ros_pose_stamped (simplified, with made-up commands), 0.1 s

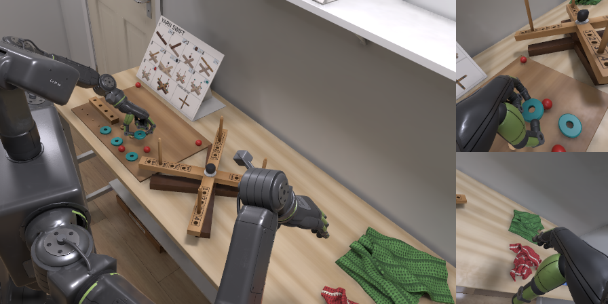R 459 -314 366, 0 0 -100, 100 0 0, 96, tips 15 -12 123, 21 106 124, 4 106 125, -13 107 122, -28 104 102. L 364 434 56, -8 -38 -92, -97 22 0, 22, tips 17 -21 106, 17 -72 108, 7 -44 65, -10 -41 58, -22 -41 53. Base. Camera 74 -659 1023, 39 63 -67, 89 -45 9
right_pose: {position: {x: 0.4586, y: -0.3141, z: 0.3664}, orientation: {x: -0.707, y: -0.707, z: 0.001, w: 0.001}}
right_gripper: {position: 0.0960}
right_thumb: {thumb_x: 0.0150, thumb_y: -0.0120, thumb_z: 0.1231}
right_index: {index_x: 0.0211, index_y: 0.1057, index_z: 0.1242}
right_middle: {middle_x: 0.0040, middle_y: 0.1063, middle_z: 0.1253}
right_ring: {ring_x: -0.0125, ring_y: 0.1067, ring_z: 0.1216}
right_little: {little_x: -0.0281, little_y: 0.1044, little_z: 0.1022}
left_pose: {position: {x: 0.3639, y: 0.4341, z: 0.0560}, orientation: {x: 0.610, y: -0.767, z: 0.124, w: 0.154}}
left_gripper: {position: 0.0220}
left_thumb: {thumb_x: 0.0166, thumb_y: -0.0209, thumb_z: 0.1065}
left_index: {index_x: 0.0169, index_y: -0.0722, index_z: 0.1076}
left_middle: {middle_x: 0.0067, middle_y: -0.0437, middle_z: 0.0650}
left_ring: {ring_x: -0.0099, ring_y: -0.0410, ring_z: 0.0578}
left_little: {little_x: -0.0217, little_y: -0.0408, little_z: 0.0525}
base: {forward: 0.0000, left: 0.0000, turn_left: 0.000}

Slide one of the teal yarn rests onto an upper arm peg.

right_pose: {position: {x: 0.4586, y: -0.3143, z: 0.3664}, orientation: {x: -0.707, y: -0.707, z: 0.001, w: 0.001}}
left_pose: {position: {x: 0.3834, y: 0.4069, z: 0.0975}, orientation: {x: 0.612, y: -0.766, z: 0.125, w: 0.155}}
left_gripper: {position: 0.0075}
left_thumb: {thumb_x: 0.0167, thumb_y: -0.0246, thumb_z: 0.1053}
left_index: {index_x: 0.0171, index_y: -0.0677, index_z: 0.1064}
left_middle: {middle_x: 0.0067, middle_y: -0.0437, middle_z: 0.0640}
left_ring: {ring_x: -0.0099, ring_y: -0.0412, ring_z: 0.0574}
left_little: {little_x: -0.0215, little_y: -0.0413, little_z: 0.0512}
base: {forward: 0.0000, left: -0.0001, turn_left: 0.000}
